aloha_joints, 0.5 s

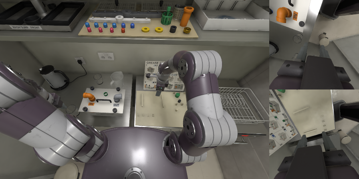R joints -6 11 41 91 -1 37 105, 426 -156 271, 0 -1 -100, -99 15 0, 55. L joints 55 -6 21 124 1 41 -136, 216 402 361, 1 0 -100, -99 -16 -1, 44. Torso joints 940. Base. Camera 12 0 904, 55 2 -83, 3 -100 0
[0.951, -0.098, 0.364, 2.159, 0.014, 0.712, -2.373, 0.47, -0.098, 0.189, 0.720, 1.583, -0.013, 0.652, 1.833, 0.58, 0.940, 0.000, 0.000, 0.000]

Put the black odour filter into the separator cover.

[0.946, -0.103, 0.363, 2.162, 0.013, 0.713, -2.368, 0.47, -0.053, 0.224, 0.730, 1.564, -0.016, 0.627, 1.814, 0.40, 0.940, 0.000, 0.000, 0.000]
